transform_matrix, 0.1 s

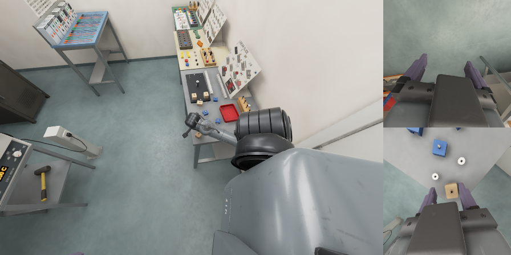R 218 -482 923, -14 -32 -94, -92 39 0, 56. L 579 275 968, 0 0 -100, 0 -100 0, 94. Base. Head -77 60. Camera 174 -65 1674, 11 -49 -87, -98 -22 0
right matrix: -0.368 -0.920 -0.135 0.218 -0.864 0.392 -0.316 -0.482 0.344 0.000 -0.939 0.923; gripper: 0.056
left matrix: 1.000 0.000 0.000 0.579 0.000 -1.000 0.000 0.275 0.000 0.000 -1.000 0.968; gripper: 0.094
base: 0.000 0.000 0.000
head: -1.350 1.050

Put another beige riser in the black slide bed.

right matrix: -0.391 -0.909 -0.143 0.214 -0.854 0.416 -0.312 -0.470 0.344 0.000 -0.939 0.918
left matrix: 1.000 0.000 0.000 0.579 0.000 -1.000 0.000 0.275 0.000 0.000 -1.000 0.969
head: -1.349 1.051
